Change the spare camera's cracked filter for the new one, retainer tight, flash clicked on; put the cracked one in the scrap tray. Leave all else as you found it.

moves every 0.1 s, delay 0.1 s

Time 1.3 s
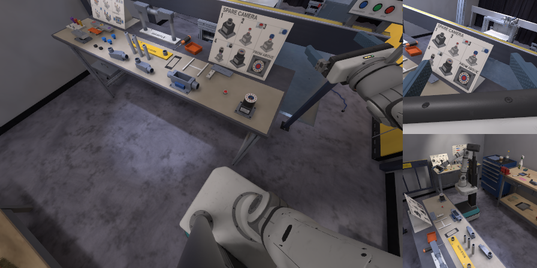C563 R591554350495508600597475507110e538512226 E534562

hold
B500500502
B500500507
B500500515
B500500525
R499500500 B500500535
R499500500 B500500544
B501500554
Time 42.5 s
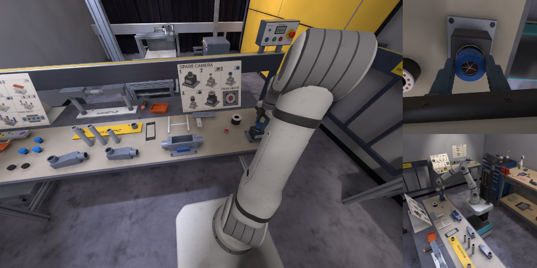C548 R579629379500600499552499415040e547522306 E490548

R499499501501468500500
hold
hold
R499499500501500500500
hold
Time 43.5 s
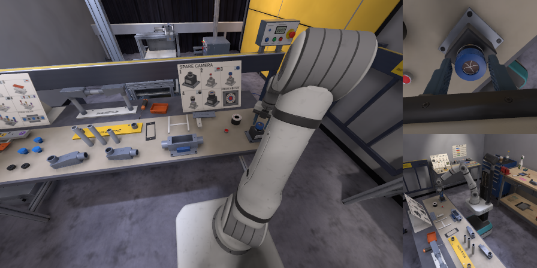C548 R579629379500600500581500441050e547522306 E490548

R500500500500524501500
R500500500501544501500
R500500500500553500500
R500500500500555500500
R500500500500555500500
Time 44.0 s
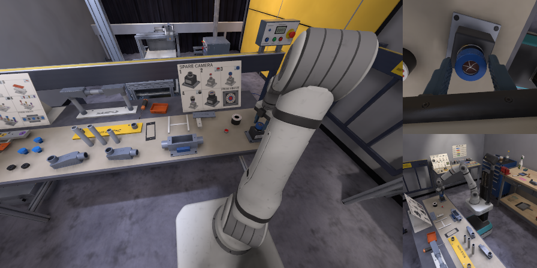C548 R579629379500600500528500404050e547522306 E490548

R500500499500555500500
R500500500500555501500
R500500500500555501500
R500500500500555500500
R500500500500555500500
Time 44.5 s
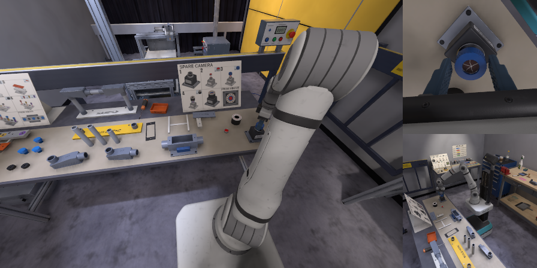C548 R579629379500600500431500427050e547522306 E490548

R500500500500555501500
R500500500500556501500
R500500500500556500500
R500500500500555500500
R500500500500555501500
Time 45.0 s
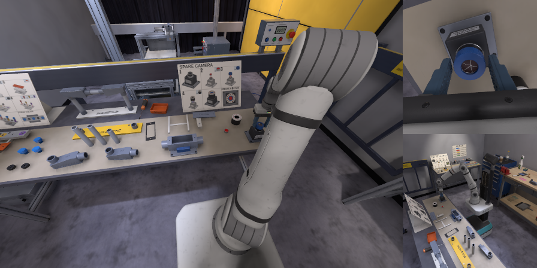C548 R579629379501600500403500523050e547522306 E490548

R500500500500555501500
R500500500500555501500
R500499500500555500500
R500499500500555500500
R500500500500555501500
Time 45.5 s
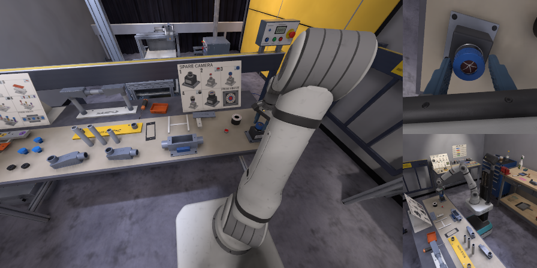C548 R579629379500600500471500596050e547522306 E490548

R500500500500555501500
R500500500500555500500
R500500500500555500500
R500500500500555500500
R500500500500555500500
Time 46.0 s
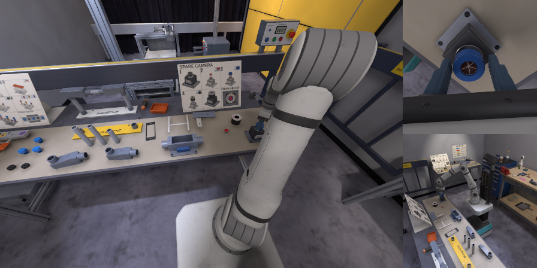C548 R579629379500600500568500574050e547522306 E490548

R500500500500555500500
R500500499500555501500
R500500499500552501500
R500500500500532500500
R500500500500511499500
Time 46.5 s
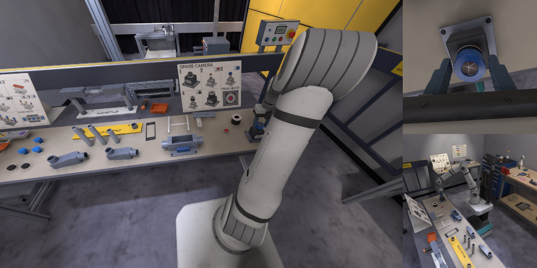C548 R579629379499600500599501485050e547522306 E490548

hold
R500499500500500500480
hold
hold
hold
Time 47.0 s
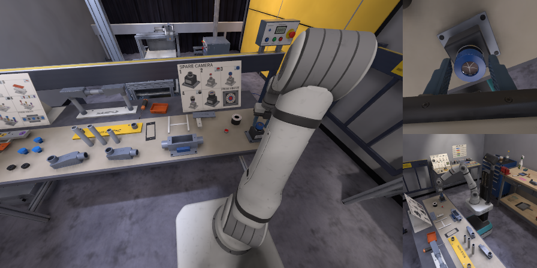C548 R579629379500600500598500481045e547522306 E490548

hold
hold
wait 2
R500500500500477500500
R500500500500454500500
R500500500500445500500
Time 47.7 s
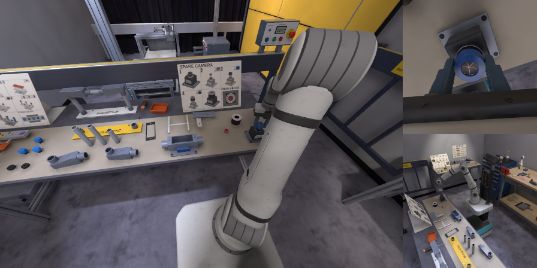C548 R579629379500600500600500505040e547522306 E490548

R500500500500445500500
R501500500500445500500
R501500500501445499500
R501500500501445499500
R501500500500445499500
